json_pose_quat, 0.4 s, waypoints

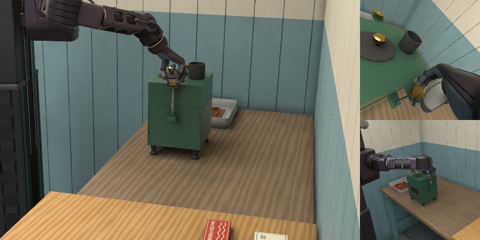R 472 -258 269, -1 0 -100, 96 28 -1, 22, tips 11 22 104, 20 56 105, 5 57 105, -8 34 48, -18 34 43. Base. Camera 513 -1968 683, -1 95 -30, 100 2 3
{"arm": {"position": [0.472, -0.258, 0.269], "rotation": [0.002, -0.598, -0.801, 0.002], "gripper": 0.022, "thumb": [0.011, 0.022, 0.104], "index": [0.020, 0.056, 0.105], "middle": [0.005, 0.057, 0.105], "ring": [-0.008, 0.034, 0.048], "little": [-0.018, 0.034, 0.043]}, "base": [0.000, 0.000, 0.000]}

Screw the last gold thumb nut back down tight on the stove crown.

{"arm": {"rotation": [0.001, -0.810, -0.587, 0.000], "gripper": 0.007, "thumb": [0.017, 0.050, 0.093], "index": [0.018, 0.042, 0.101], "middle": [0.005, 0.042, 0.099], "ring": [-0.009, 0.036, 0.047], "little": [-0.018, 0.035, 0.043]}}
